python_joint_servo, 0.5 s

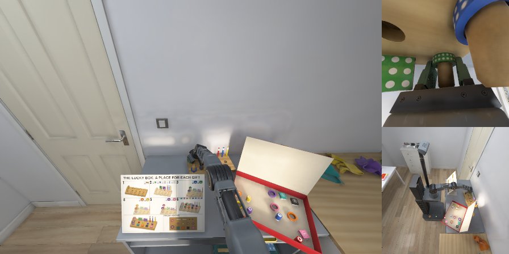R joints -10 78 41 24 37 134, 748 166 55, 38 31 -87, -64 77 -1, 43. Torso joints 578. Base. Camera 30 167 808, 85 1 -53, 1 -100 0
arm.servo_j([-0.173, 1.369, 0.709, 0.414, 0.645, 2.336])
arm.gripper.move(0.043)
torso.move(0.578)
base.move(0.000, 0.000, 0.000)

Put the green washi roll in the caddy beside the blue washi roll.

arm.servo_j([-0.173, 1.374, 0.697, 0.409, 0.656, 2.343])
arm.gripper.move(0.058)
